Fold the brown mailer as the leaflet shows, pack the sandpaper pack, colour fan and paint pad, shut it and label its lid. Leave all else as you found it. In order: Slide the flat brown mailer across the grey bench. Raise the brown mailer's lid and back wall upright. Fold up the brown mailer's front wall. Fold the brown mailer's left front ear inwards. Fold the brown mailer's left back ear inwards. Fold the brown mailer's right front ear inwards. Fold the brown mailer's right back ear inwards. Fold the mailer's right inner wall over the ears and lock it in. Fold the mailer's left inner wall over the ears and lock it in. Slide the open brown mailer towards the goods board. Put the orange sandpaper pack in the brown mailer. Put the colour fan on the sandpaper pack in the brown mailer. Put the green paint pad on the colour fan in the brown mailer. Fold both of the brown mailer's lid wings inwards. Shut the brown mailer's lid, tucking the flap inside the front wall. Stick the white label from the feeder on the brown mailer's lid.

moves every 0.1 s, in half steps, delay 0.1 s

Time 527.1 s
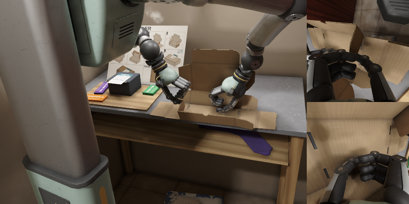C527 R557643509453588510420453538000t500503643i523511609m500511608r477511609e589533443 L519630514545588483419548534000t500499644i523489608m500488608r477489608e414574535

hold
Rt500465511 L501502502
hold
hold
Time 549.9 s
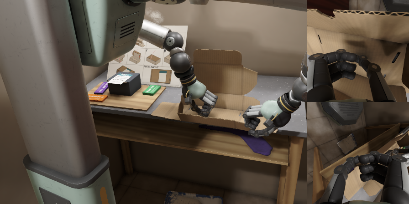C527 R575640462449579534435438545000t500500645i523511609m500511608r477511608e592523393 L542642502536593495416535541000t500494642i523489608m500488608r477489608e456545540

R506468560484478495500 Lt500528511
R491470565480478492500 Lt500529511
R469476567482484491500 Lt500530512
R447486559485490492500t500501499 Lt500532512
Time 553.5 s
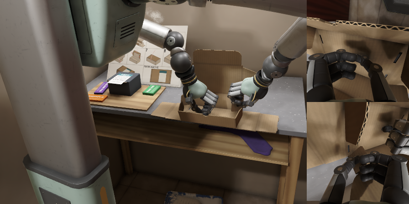C527 R573635503468580550415452523000t500500645i523511609m500511608r477511608e594529408 L543642502537593494416536541000t500498642i523489608m500488608r477489608e456545540

R514492475501494497500t500501499 Lt500531512
R537478436501482497500
R546472423499482507500
R541474432497488513500t500499500 Lt500533511
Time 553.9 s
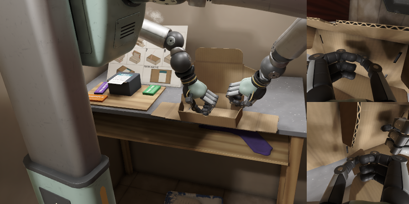C527 R575634500468580550415452523000t500501645i523511609m500511608r477511608e594528405 L543642502537593494416536541000t500498643i523489608m500488608r477489608e456545540

R534478449499494512500
R520486469497496508500
R507494487 Lt500533511
hold
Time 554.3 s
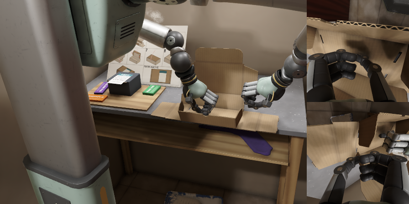C527 R582629488459578547418446518000t500500645i523511609m500511608r477511608e593523398 L543642502537593494416536541000t500498643i523489608m500488608r477489608e456545540

Lt500534510
Lt500534510
hold
Lt500535510
R499502503
hold
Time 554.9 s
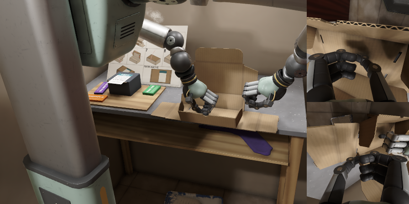C527 R582629487459578547418446518000t500500645i523511609m500511608r477511608e593523398 L543641502537593494416536541000t500498644i523489608m500488608r477489608e456545540

hold
Lt500534510
hold
R499498503 Lt500533510
R499484521504500500500
R499472543509500500500
R497468564513498500500e506498529 Lt500532510
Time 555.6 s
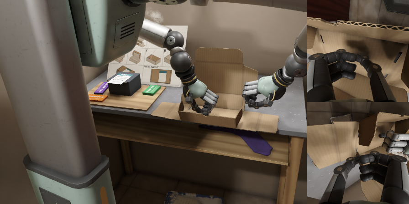C527 R582628489459578548418445518000t500500645i523511609m500511608r477511608e593523398 L543641502537593494416536541000t500498644i523489608m500488608r477489608e456545540

R494472577513498500500
R493486566509498500500
R493502548507498501500
R493516522 L490532503497502508500t500531509
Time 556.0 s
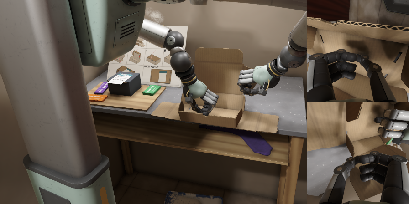C527 R582623504458573554418444512000t500500645i523511609m500511608r477511608e594524406 L543641502537593494416536541000t500498644i523489608m500488608r477489608e456545540

R493524499 L491530505494502514500
R492520484 L491530505490500516500
R489514474 L491528505490500516500t500531510
R487512471t500499501 L492528506490502516500
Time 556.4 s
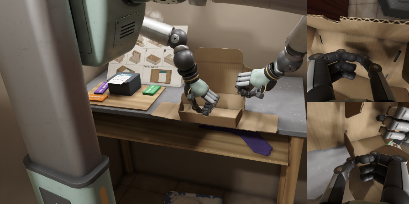C527 R580627505457572555418444510000t500501644i523511609m500511608r477511608e594527407 L543642502531595489414532540000t500498643i523489608m500488608r477489608e458545539

R485516472 L492528506490502516500
R487520475 L492528506492500515500
R488522477t500497502 L491528505492500515500
R492518484t500495503 L491528505
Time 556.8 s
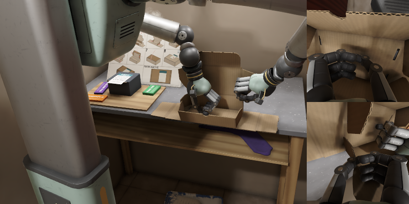C527 R578629500457572555418444510000t500503643i523511609m500511608r477511608e594527404 L543642502521596481412527539000t500499642i523489608m500488608r477489608e463544535

Rt500493503
Rt500492504
Rt500491504
Rt500490505
R495518491t500489505 L491528505496500509500t500531512
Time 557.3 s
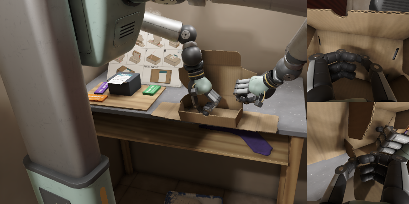C527 R577630499458572556418444510000t500505642i523511609m500511608r477511608e593527403 L543642502519596479411526538000t500498642i523489608m500488608r477489608e464543534

R496524488t500488506 L492528506491500513500
R496524488t500487506 L493528508483500515500
R495524489t500486507 L493528508477500516500
Rt500485507 L491530509478498518500
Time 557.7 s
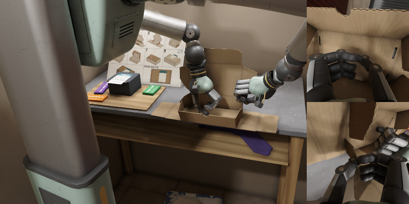C527 R577630499458571556418444509000t500507642i523511609m500511608r477511608e593527403 L544642502512594469410524537000t500498642i523489608m500488608r477489608e468543531

Rt500484508 L493530508480498517500e558502421
Rt500483508 L495526507488500511500t500533512e541502434
Rt500482508
Rt500481509
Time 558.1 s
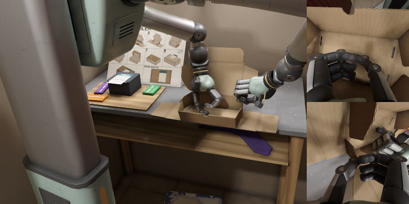C527 R577630499458571556418444509000t500507642i523511609m500511608r477511608e593527403 L544642503505590456409522534000t500498643i523489608m500488608r477489608e476541521

Rt500480509
Rt500478509
Rt500478509 L491530505t500532510e500504491
Rt500477509 Le498496501
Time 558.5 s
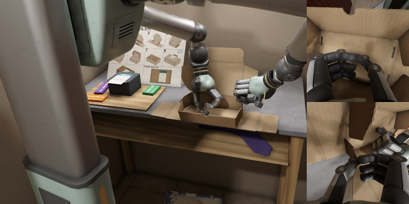C527 R577630499458571556418444509000t500506642i523511609m500511608r477511608e593527403 L544642503505590456409522534000t500499644i523489608m500488608r477489608e477541520

Rt500476509 Le498492505
Rt500475509 L492528506502498504500e501492506
Rt500474509 Lt500531510e502490504
Rt500473509 L492528506t500530510e505492497
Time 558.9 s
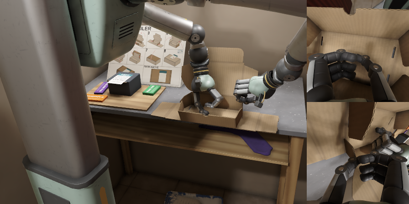C527 R577630499458571556418444509000t500505643i523511609m500511608r477511608e593527403 L544642502505590456408522534000t500500643i523489608m500488608r477489608e476537524

Rt500472509 L491528509492498506500t500529510e510512479
Rt500471509 L492526511481498507500
L493524508486498507500
Rt500471509 L492524506496498505500t500528510
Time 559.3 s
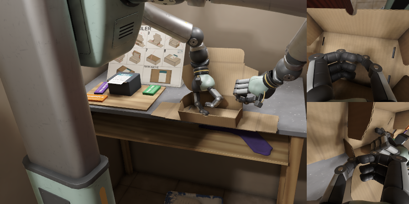C527 R577630499457571556418444509000t500503643i523511609m500511608r477511608e593527402 L544642503503585447408523531000t500500644i523489608m500488608r477489608e478536522

Rt500470509
Rt500469510 L489526505t500527509
L487528505511498499500t500526509
Rt500469509 L485528501522498491500
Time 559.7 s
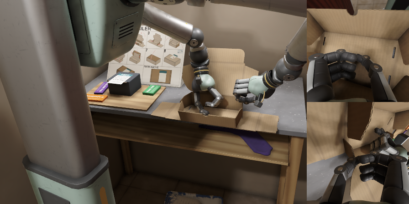C527 R577629499457571556418444509000t500502644i523511609m500511608r477511608e593527402 L544642503504585448408523531000t500500644i523489608m500488608r477489608e478537521

Rt500469509 L485528501527498486500t500526509
Rt500468509 L487526500527498486500t500526510
L487524502528498488500
Rt500467509 L488524499529498487500
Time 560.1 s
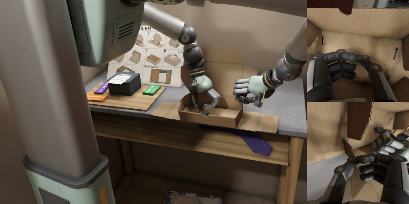C527 R577629499458571556418444509000t500502644i523511609m500511608r477511608e593527402 L543642502516592465411529535000t500499643i523489608m500488608r477489608e471533533

L487524500527498486500
Rt500466510 L487524500527498486500
L487524500528498488500t500526510e485520505
L487524500524498490500
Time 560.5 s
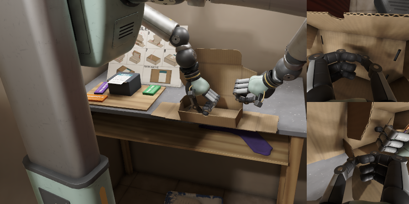C527 R576629499457571556418444509000t500502644i523511609m500511608r477511608e593527402 L543642501529595485414533540000t500499644i523489608m500488608r477489608e467531538

Rt500466509 L487524502515500495500
Rt500466509
Rt500466509 L491524505
Rt500465509 Lt500527510
R503530492
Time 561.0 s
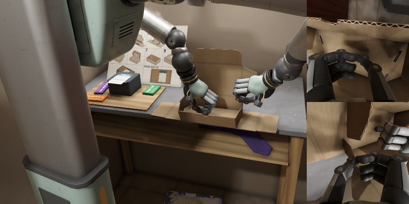C527 R576629499457571556418444509000t500501645i523511609m500511608r477511608e593527402 L543642501534594493416534542000t500499644i523489608m500488608r477489608e465532539

R504516498t500466509
R507500505496502500500
R515484512496504500500
R517472516496506502500t500470506 Lt500528510
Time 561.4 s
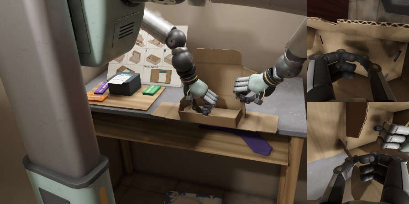C527 R577627499458572555418444510003t500491649i523511609m500511608r477511608e593526402 L543642501534594493416534542000t500498644i523489608m500488608r477489608e465532539

R519478493493516504500
R524486459488528506500t500494500
R525496438487532509500t500518496
R526498437487534509500t500524495
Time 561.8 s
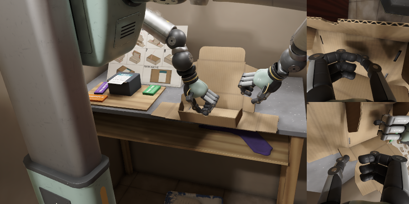C527 R582623494464575556423442527025t500468653i523511609m500511608r477511608e593523397 L543642501534594492416534542000t500498644i523489608m500488608r477489608e465532539

R522504442488534508500t500522495 Lt500528509
R518510443488534506500t500515496
R512518444489534505500t500513495 Lt500528509
R509524444494536505500
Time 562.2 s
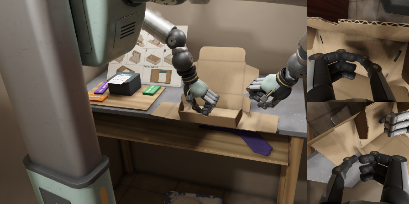C527 R588625481474578557436442551002t500492649i523511609m500511608r477511608e590519386 L543642501534594493416534542000t500499644i523489608m500488608r477489608e465532539

R507528443494538505500
R506528445493536504500
R506530445493536504500
R504530446495536503500
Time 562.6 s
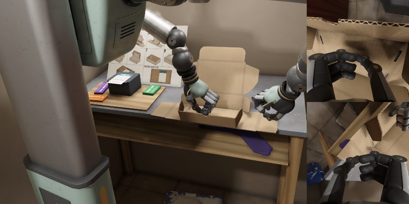C527 R590631469488580558455443569000t500499645i523511609m500511608r477511608e588516379 L543642501534594493416534542000t500499644i523489608m500488608r477489608e465532539

R505538448495536503500
R506548454495534503500
R505570470495524503500t500501500
R506580495498510501500
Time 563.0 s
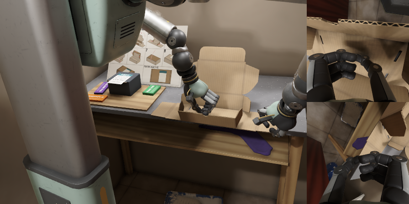C527 R591640458501583556476446580000t500499645i523511609m500511608r477511608e586516376 L543642501534594493416534542000t500499643i523489608m500488608r477489608e465532539

R509556518e513542543
R515518533499502498500e510520533
R516500541
R515498537
